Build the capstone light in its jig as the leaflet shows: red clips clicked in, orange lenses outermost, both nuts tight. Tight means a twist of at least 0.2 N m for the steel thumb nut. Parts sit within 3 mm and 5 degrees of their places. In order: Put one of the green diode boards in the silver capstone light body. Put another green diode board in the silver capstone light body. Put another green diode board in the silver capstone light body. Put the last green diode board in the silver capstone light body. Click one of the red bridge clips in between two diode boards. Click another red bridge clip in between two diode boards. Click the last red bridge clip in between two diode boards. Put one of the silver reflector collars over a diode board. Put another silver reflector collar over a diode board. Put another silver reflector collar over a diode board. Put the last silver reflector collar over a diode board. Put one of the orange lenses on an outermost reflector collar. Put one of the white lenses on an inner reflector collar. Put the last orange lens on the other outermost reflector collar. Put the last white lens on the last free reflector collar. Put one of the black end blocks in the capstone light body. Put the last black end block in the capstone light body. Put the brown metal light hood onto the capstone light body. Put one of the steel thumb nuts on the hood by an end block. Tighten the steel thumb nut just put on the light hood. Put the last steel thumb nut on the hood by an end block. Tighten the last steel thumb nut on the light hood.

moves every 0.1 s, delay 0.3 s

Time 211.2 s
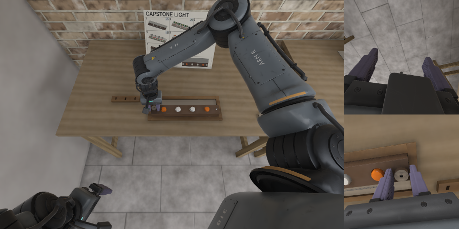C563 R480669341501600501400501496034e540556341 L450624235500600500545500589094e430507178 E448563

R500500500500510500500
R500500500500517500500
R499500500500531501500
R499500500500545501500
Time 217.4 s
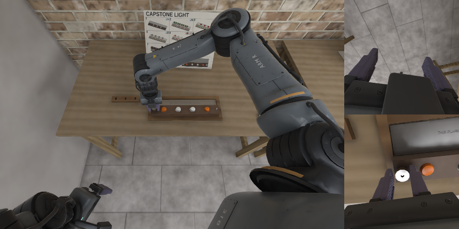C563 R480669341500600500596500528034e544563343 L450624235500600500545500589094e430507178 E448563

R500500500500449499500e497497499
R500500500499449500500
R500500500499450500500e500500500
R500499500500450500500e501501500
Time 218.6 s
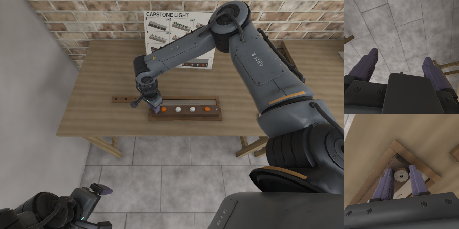C563 R480670341500600500413500549034e541559342 L450624235500600500545500589094e430507178 E448563

hold
R500500500500499500500
hold
R500500500500500500466
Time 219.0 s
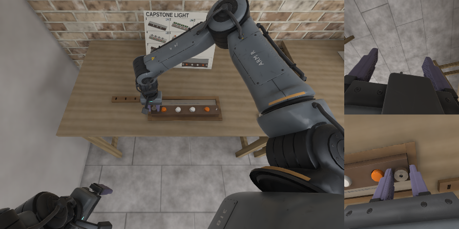C563 R480670341501600501400501496034e539556341 L450624235500600500545500589094e430507178 E448563

R500500500500502500500
R500500500500505500500
R500500500500510500500
R499500500500517500500
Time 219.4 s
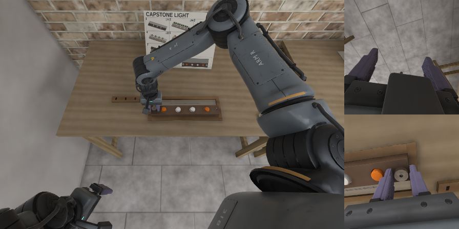C563 R480670341501600501400501497033e540556341 L450624235500600500545500589094e430507178 E448563

R499500500500532501500
R500500500500545501500
R500500500500549500500
R499501500501550500500
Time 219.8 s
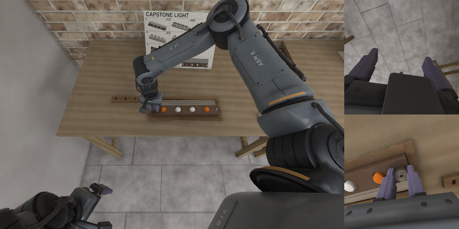C563 R480670341501600500404500527025e541559341 L450624235500600500545500589094e430507178 E448563

R499501500501551500500
R499500500500551501500
R500500500500550501500e505507501 Le501500500
R500501501501550501500
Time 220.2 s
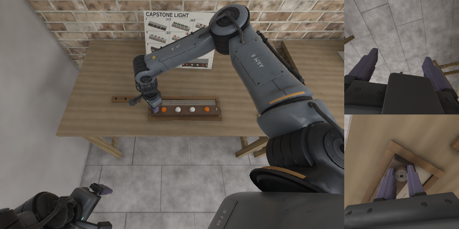C563 R480670341501600501450500587025e543564342 L450624235500600500545500589094e430507178 E448563

R500501500501551500500
R500501500501551500500
R500501500501550500500
R500501500501550500500e502506500
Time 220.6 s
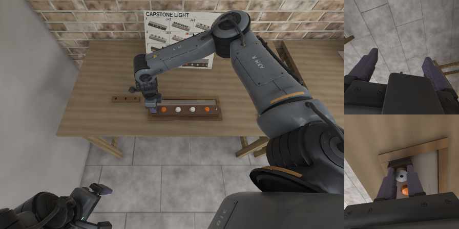C563 R480670341501600500526500597024e545567343 L450624235500600500545500589094e430507178 E448563

R500501500501551500500
R500501500501551500500
R500501499501551500500
R500501499501550500500
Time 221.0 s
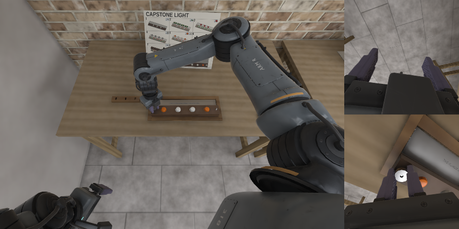C563 R480670341501600500586500551024e546571343 L450624235500600500545500589094e430507178 E448563

R500501499501550500500
R500501499501551500500e500503500
R499501499501551500500e497497500
R499501499501550500500
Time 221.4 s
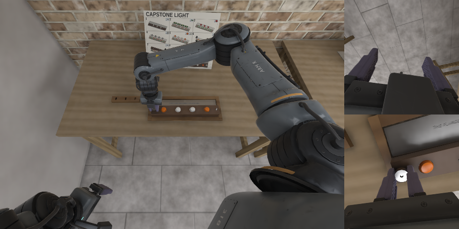C563 R480670341500600500597500475024e548575343 L450624235500600500545500589094e430507178 E448563

R499501499500550501500e501502500
R499501499500551501500e500497500
R499501500501551501500
R499501500501550501500e501502500
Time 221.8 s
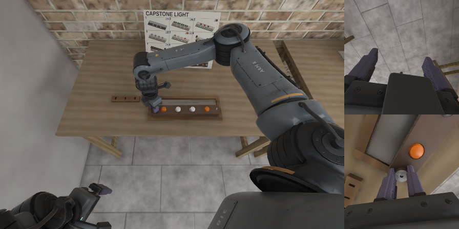C563 R480669341501600500552500414024e548574343 L450623235500600500545500589094e430507178 E448563

R499501500501551501500e499498500
R499501500501551501500
R499501500501550501500
R499501500501551500500e500505500
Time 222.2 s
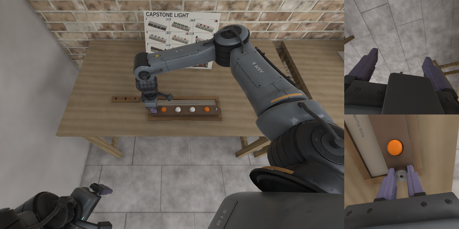C563 R480670341501600500476500403024e547575343 L450625235500600500545500589094e430507179 E448563

R499501501501551500500
R499501501501547500500
R499501501501529500500
hold
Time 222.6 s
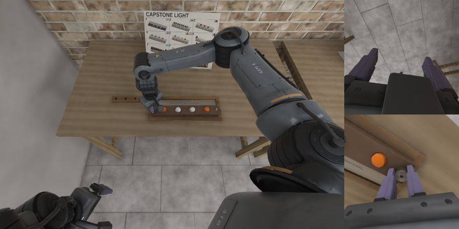C563 R480669341501600500415500448024e548577343 L450624235500600500545500589094e430507178 E448563

hold
hold
R500500500500500500500
hold
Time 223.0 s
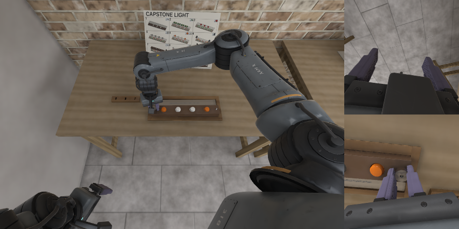C563 R480670341501600499404500472024e548578343 L450624235500600500545500589094e430507178 E448563

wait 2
R499500500501499500510
R499501501
R499501501501498500500
R500501501501495500500
R500501501500490500500
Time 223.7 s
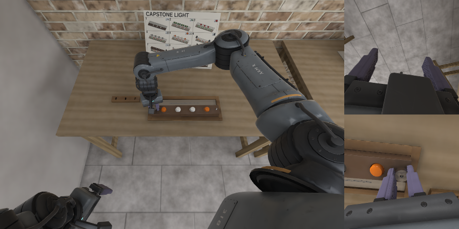C563 R480670341501600500404501471024e548578343 L450624235500600500545500589094e430507178 E448563

R500500500500482500500
R499499500500468500500
R500500500500456500500e496487501
R500500500500451500500e495482501
